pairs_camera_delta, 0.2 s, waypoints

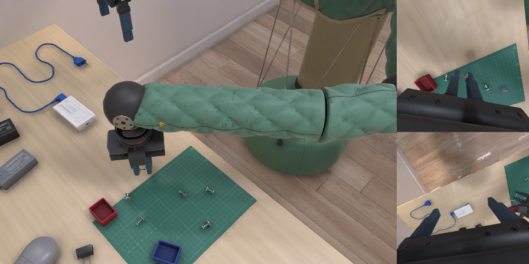R -189 -251 827, 0 62 78, 57 64 -52, 110. L -125 82 815, 1 62 78, 99 -9 7, 17. Camera 744, 0 -63 -78

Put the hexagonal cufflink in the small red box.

R: position x=+0 y=+0 z=+0 rotation rx=-0.1 ry=+0.0 rz=+0.0 | L: position x=-27 y=+19 z=-18 rotation rx=-0.2 ry=+10.1 rz=+13.1 grip=-7
